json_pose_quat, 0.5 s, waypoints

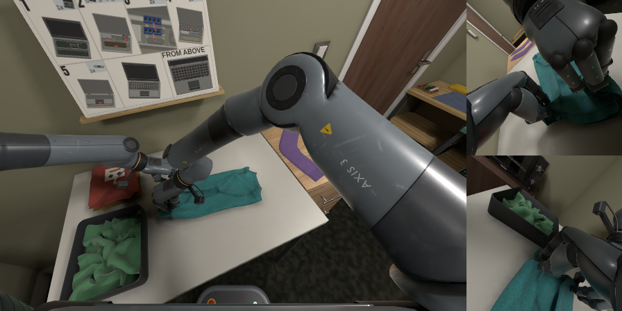R 395 225 62, -2 13 -99, -23 97 13, 0, tips 16 37 124, 24 51 125, 6 52 126, -13 47 121. L 503 249 56, 4 -2 -100, -32 95 -3, 1, tips 15 -34 124, 24 -52 125, 6 -51 126, -13 -48 121. Base. Head 0 49. Camera 128 0 639, 66 0 -75, 0 -100 0
{"right": {"position": [0.395, 0.225, 0.062], "rotation": [0.001, 0.114, -0.991, -0.067], "gripper": 0.000, "thumb": [0.016, 0.037, 0.124], "index": [0.024, 0.051, 0.125], "middle": [0.006, 0.052, 0.126], "ring": [-0.013, 0.047, 0.121]}, "left": {"position": [0.503, 0.249, 0.056], "rotation": [0.017, -0.163, 0.986, -0.012], "gripper": 0.001, "thumb": [0.015, -0.034, 0.124], "index": [0.024, -0.052, 0.125], "middle": [0.006, -0.051, 0.126], "ring": [-0.013, -0.048, 0.121]}, "base": [0.000, 0.000, 0.000], "head": [0.000, 0.849]}

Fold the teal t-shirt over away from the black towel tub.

{"right": {"position": [0.397, 0.201, 0.100], "rotation": [0.003, 0.118, -0.990, -0.082], "thumb": [0.022, 0.075, 0.105], "index": [0.022, 0.028, 0.113], "middle": [0.006, 0.040, 0.119], "ring": [-0.012, 0.047, 0.121]}, "left": {"position": [0.506, 0.226, 0.094], "rotation": [0.035, -0.164, 0.986, -0.010], "gripper": 0.000, "thumb": [0.022, -0.072, 0.105], "index": [0.022, -0.030, 0.114], "middle": [0.006, -0.037, 0.118]}}
